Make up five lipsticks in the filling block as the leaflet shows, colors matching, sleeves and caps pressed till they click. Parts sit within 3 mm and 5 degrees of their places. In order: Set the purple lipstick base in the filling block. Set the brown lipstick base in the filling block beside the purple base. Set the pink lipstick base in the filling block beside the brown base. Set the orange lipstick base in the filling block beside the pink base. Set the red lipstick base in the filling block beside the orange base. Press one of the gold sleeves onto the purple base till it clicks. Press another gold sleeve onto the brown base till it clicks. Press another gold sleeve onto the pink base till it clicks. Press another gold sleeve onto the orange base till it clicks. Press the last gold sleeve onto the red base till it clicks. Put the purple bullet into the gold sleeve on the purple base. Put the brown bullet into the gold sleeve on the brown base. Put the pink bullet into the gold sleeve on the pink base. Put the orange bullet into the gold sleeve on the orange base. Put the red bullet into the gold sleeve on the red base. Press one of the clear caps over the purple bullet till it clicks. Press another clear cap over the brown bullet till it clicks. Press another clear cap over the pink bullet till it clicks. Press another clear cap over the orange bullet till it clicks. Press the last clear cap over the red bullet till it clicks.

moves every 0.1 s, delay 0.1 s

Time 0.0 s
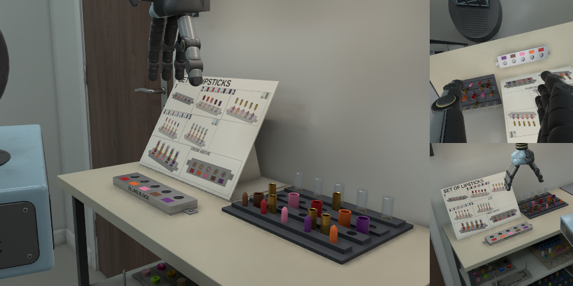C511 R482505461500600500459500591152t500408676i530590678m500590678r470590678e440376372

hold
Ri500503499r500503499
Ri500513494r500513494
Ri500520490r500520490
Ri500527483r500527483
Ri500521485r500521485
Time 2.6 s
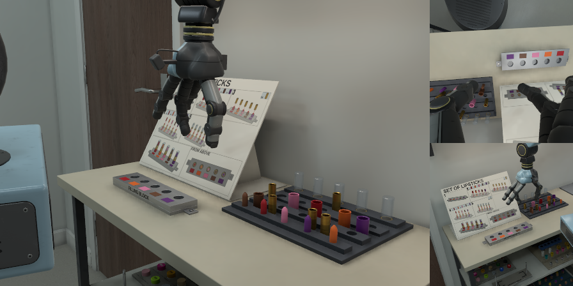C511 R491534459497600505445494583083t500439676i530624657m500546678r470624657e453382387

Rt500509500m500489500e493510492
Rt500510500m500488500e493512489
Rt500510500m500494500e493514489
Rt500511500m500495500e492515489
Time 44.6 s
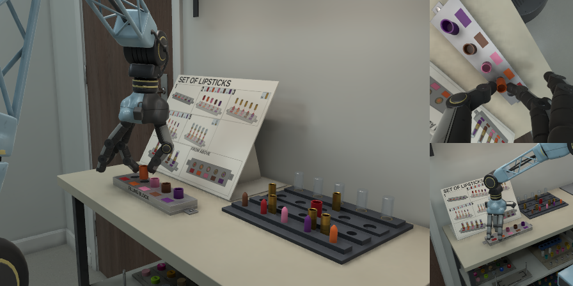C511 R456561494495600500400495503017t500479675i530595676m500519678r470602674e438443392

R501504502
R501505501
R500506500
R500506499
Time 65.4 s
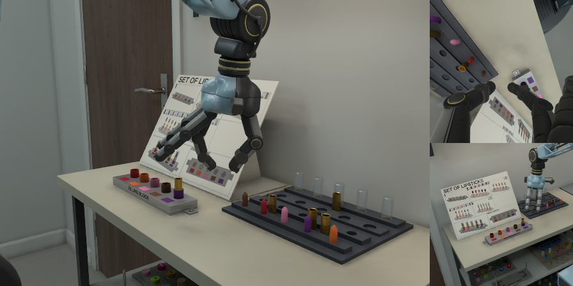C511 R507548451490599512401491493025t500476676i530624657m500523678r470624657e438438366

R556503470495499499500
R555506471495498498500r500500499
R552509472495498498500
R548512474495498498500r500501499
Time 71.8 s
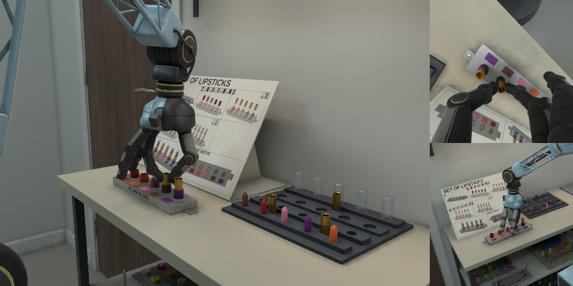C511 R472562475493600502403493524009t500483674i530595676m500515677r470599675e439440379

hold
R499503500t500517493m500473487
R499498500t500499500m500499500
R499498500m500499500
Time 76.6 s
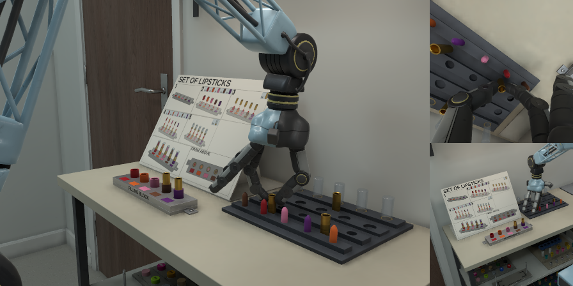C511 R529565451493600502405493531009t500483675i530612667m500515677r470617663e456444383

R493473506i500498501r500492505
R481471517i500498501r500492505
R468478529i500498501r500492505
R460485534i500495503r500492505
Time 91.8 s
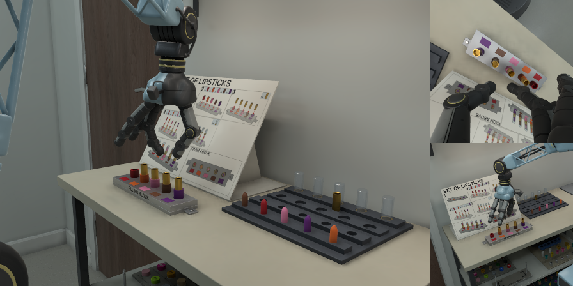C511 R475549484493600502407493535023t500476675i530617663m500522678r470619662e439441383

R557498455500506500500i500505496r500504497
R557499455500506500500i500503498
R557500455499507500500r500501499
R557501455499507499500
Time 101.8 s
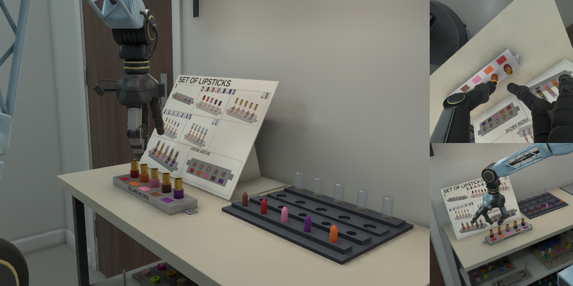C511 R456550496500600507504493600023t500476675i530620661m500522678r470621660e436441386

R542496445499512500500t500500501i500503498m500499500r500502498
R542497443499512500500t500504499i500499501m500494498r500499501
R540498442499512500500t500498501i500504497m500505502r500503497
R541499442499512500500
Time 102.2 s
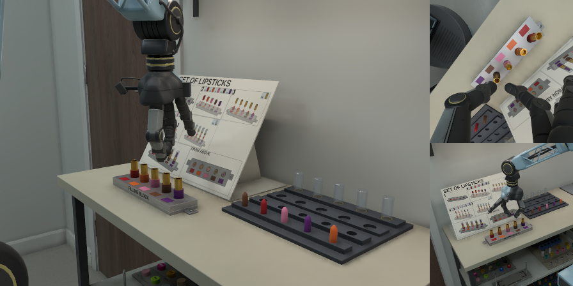C511 R473548475501600508521492597014t500479675i530623659m500516676r470623658e433438371

R541500442499512500500m500505502
R543501443499511499500
R545502445499511499500
R548503448499512499500
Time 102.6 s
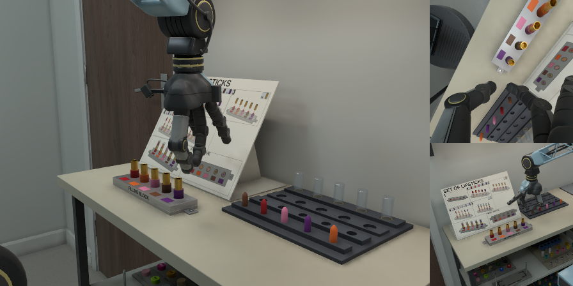C511 R491548452502600507536492593020t500478675i530624658m500521678r470624657e429437359

R552503452500512500500
R555505456499512500500
R559506462499512499500
R561508469499512499500
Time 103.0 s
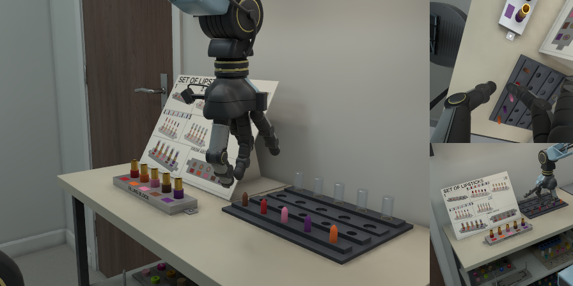C511 R512550434503600507551493585020t500477675i530624658m500521678r470624657e430436357

R560509477500512499500
R557512483499511499500
R545514490499510499500
R533515495499509499500
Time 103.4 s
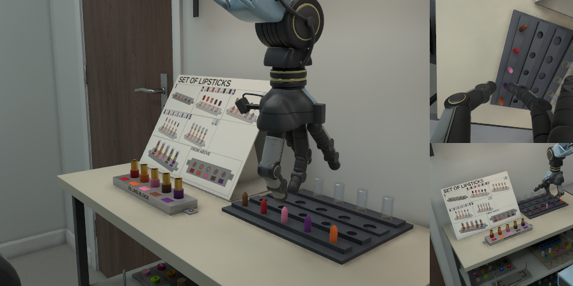C511 R535554425504600506564493576020t500477675i530624658m500521678r470624657e441438365

R517512499
R507508500500502499500
hold
hold
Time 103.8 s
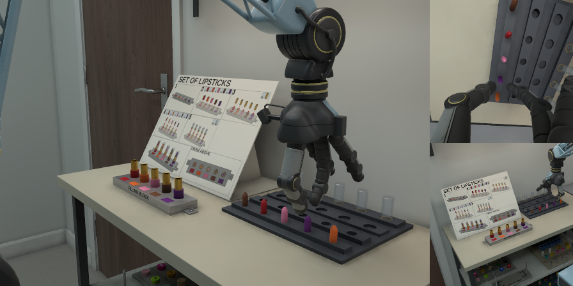C511 R542558424505600505569493572020t500477675i530624658m500521678r470624657e447439370

hold
R499500500
hold
hold
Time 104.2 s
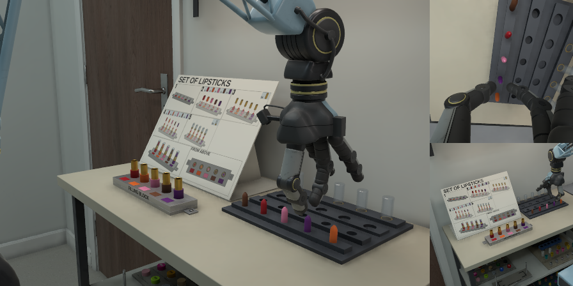C511 R542558424505600505569492572020t500477675i530624658m500521678r470624657e447439370

hold
R501509500
R502517499
R502521499
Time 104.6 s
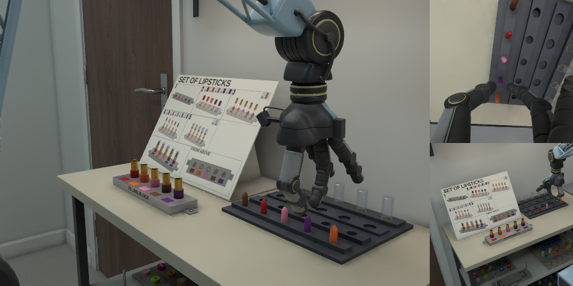C511 R542560424505600505569492572020t500477675i530624658m500521678r470624657e447440370

R500517499t500501500i500501499m500499500
R499511500t500504500m500496500
R499507500
R500503500t500504500m500495500
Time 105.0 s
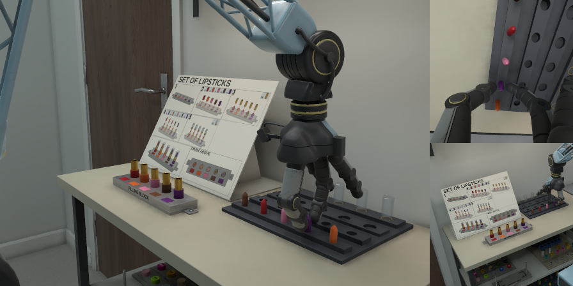C511 R542566424505600505569493572016t500479675i530623658m500519678r470624657e450440372

Rt500504500m500495500
Rt500504500m500495500
Rt500499500m500499500
Rt500501499i500500499m500496498r500498502
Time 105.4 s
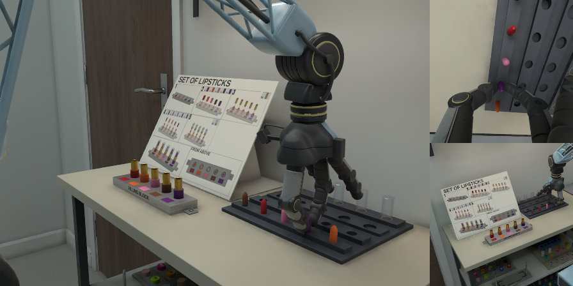C511 R542567424505600505569492572009t500483676i530623659m500515678r470624657e450440373

Rt500502499i500497503m500494497r500495504
Rt500504499i500495504r500493506
R500493500i500496503r500492506
R500481500i500496503m500496499r500493505
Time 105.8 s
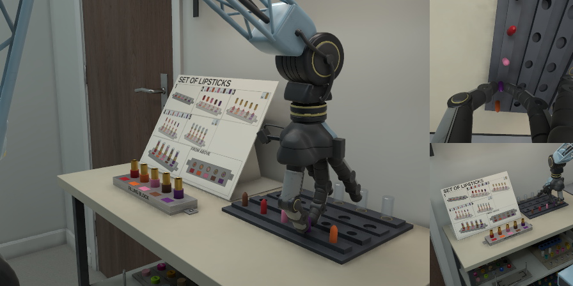C511 R542567424505600505569492572008t500482675i530618663m500514677r470619661e450440373

R492470502i500494504r500492505
R477466504500501500500i500494504r500494504
R460468508500502500500i500495504m500495498
R449475512i500494503r500497503
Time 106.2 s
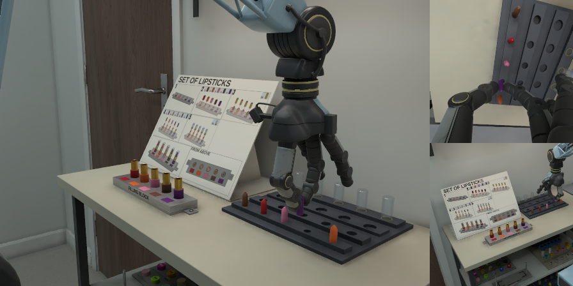C511 R536555425506600506570492571008t500483675i530612667m500514678r470610667e445439368

R442483518500501500500i500497502r500496503
R440488524500501500500i500500499r500496503
R440491530500502501500i500498501
R443494536
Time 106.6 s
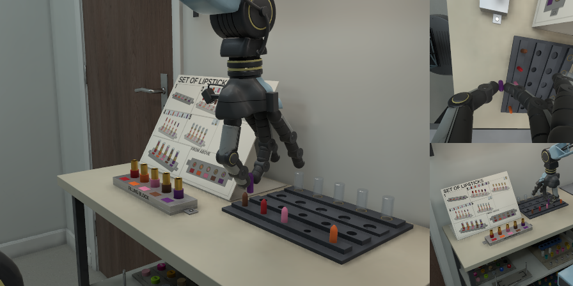C511 R513549432507600506571491570008t500483675i530608669m500514678r470606670e431437357

R448496541500501501500
R452498545500501501500
R457499547
R463501548500501501500
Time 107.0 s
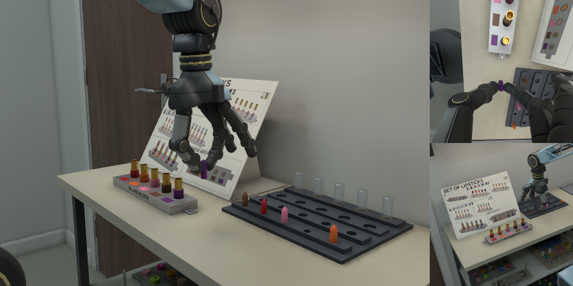C511 R492547448507600505573492568008t500483675i530606671m500514678r470606671e427436355

R470502543
R478505535501502501500
R487505523
R495506511
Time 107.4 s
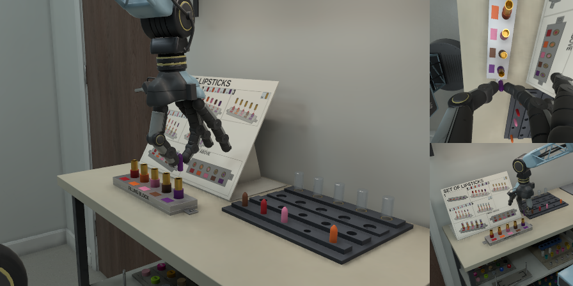C511 R480548464506600505574492567008t500483675i530606671m500514678r470606671e430437363

hold
R501502499
hold
hold
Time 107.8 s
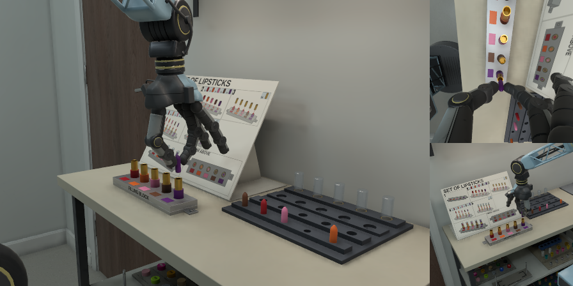C511 R480549465506600505574492567008t500483675i530606671m500514678r470606671e431437365

R500500500
hold
hold
R500501500
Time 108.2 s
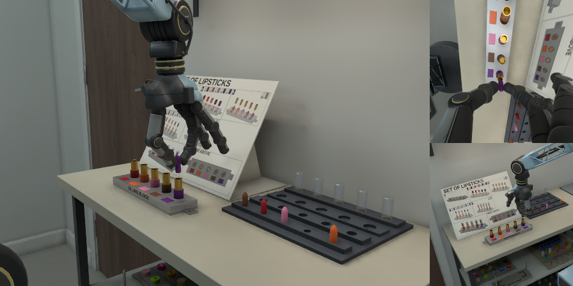C511 R480549465506600505574492567008t500483675i530606671m500514678r470606671e431437365

R500504500
R500506501
R499506501
R499506500
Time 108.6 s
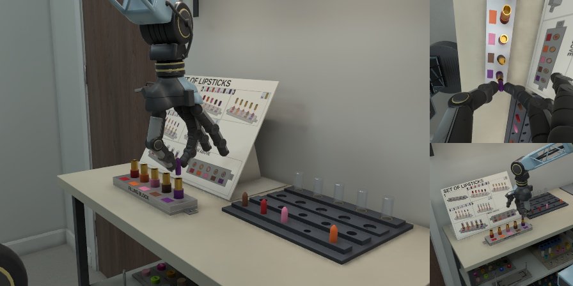C511 R480551466506600506574492567008t500483675i530606671m500514678r470606671e431437365

R500506499
R500506500
R500506500
R500506500
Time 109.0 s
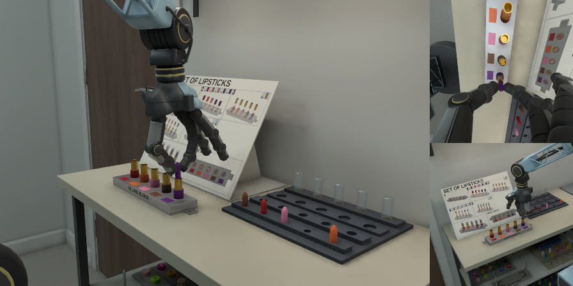C511 R480554466506600505574492567008t500483675i530606671m500514678r470606671e432437366

R500506500
R500506500
R500505500
hold
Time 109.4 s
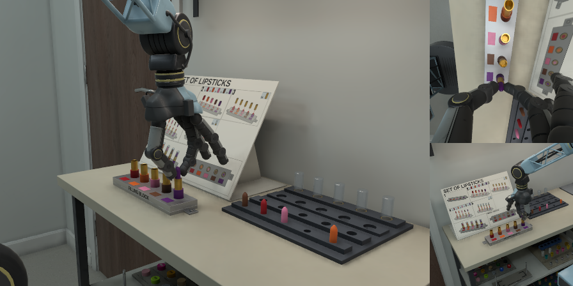C511 R480556466506600505574492567008t500483675i530606671m500514678r470606671e432437367

R500502500t500502499m500498499
Rt500499500m500499500
Rm500501500
Rt500499500
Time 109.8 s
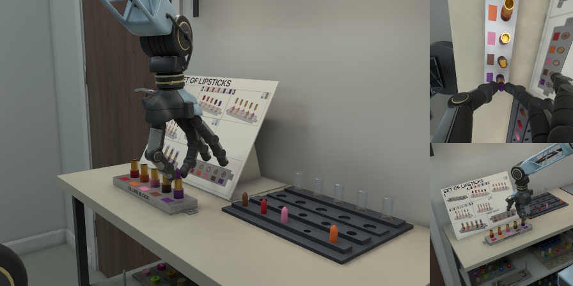C511 R480557466506600505574492567010t500482676i530606671m500515678r470606671e433437367

Rt500499500m500501500
Rt500498500m500501500
R500501499t500496500m500504500
Ri500504497m500504500r500504497
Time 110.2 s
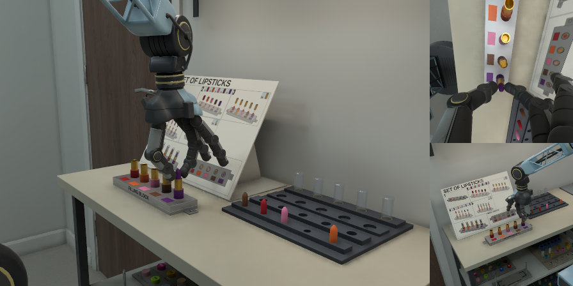C511 R480557466506600506574492567013t500480676i530606671m500516678r470606671e433437367

Ri500511492m500504500r500511492
Ri500514491r500514490
Rt500499500i500511492r500512492
R500498500i500508494r500508494
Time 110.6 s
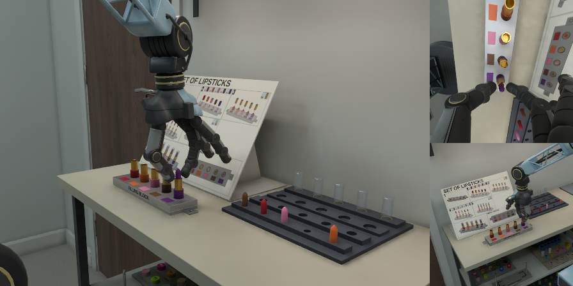C511 R480557465506600506574492567020t500477676i530619662m500520678r470617663e433437367

R500494500i500504496r500505496
R502488499i500505496
R512480490i500504496r500502498
R524475478
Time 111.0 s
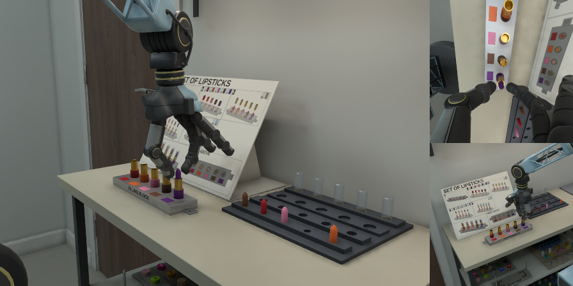C511 R480554465506600506574492567020t500477676i530622659m500521678r470624658e432437366

R531479464i500502498
R532488455
R534496449
R538500451
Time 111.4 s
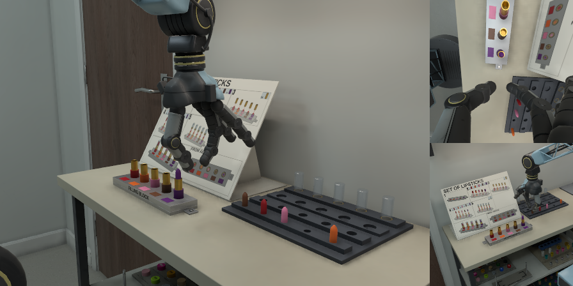C511 R492547451506600506574492567020t500477676i530625657m500521678r470624657e429437359

R543507472
R546512498
R539517526
R527518539
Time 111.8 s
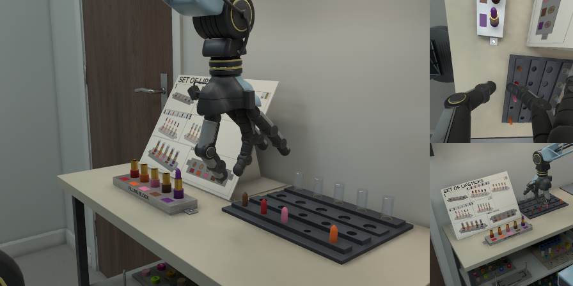C511 R510550443505600506574492567021t500477676i530625657m500521678r470624657e431437359

R516519538
R509519528
R504514515
R500508506
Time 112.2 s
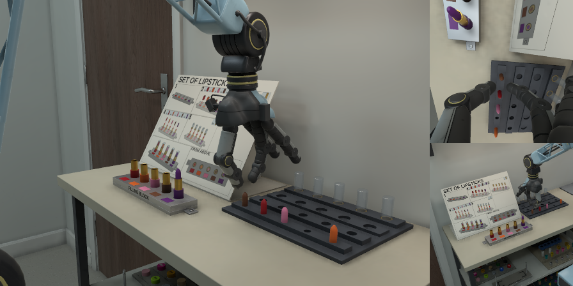C511 R516557456505600505574493567021t500477676i530625657m500521678r470624657e442439373

R500503501
hold
hold
hold
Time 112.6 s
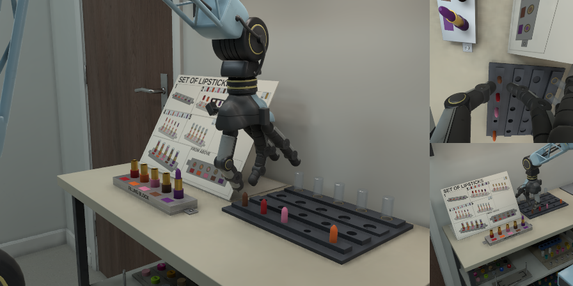C511 R516559457506600505574492567021t500477676i530625657m500521678r470624657e443440375

hold
R499508500
R499515499
R499519499
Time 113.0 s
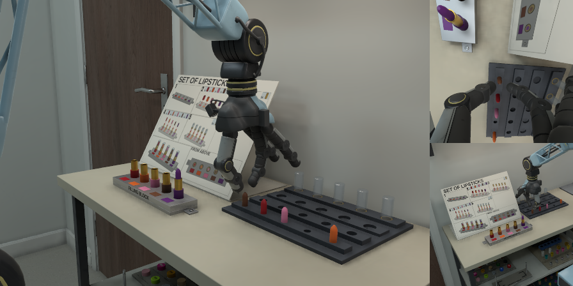C511 R516560457506600505574492567021t500477676i530625657m500521678r470624657e443440375

R500516499t500501500m500498500
R500511500t500505500m500495500
R500507500
Rt500505500m500495500
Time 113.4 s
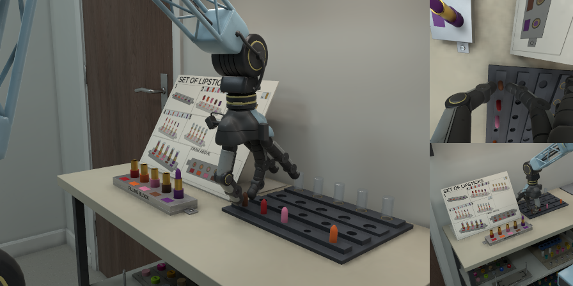C511 R516566456506600505574492567016t500479676i530625657m500518678r470624657e445440377

Rt500505500m500495500
Rt500505500m500495500
Rt500501500m500497499
Rt500503498i500494505m500494497r500494505
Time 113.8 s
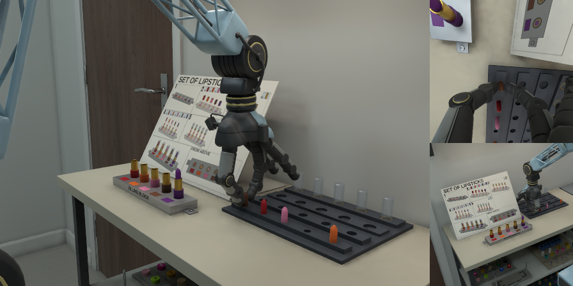C511 R516567456506600505574492567009t500483676i530625657m500515679r470624657e445440377

Ri500493506r500493506
Rt500505498i500493506m500492497r500492506
R500493500i500492506m500493498r500492506
R500481500i500492506r500492506
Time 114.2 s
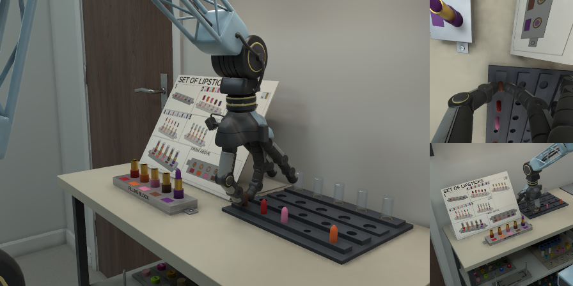C511 R516567456506600505574492567008t500483676i530618663m500514678r470617663e445440377

R497469494i500493505r500493505
R491463483i500494504r500493505
R482463471
R473467463
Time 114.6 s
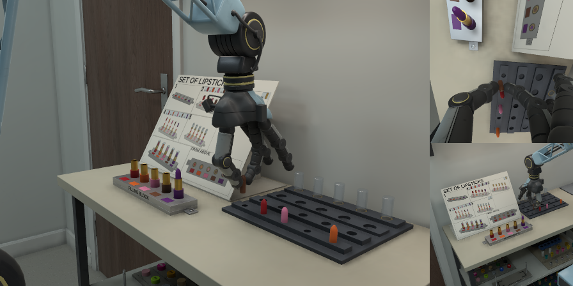C511 R513555452506600506574492567008t500483676i530609669m500514678r470608669e441439371

R463473470i500497502
R454477489
R452483515
R457490536
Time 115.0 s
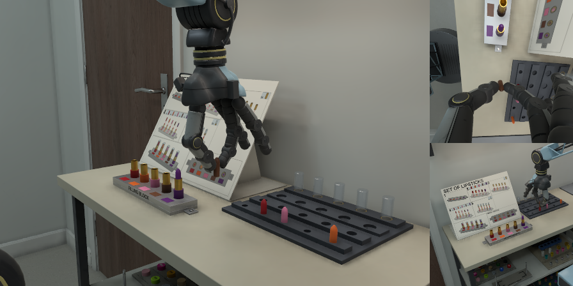C511 R498544443506600506574491566008t500483676i530606671m500514678r470606671e427436355

R464497550
R467501554
R468503551
R469507547
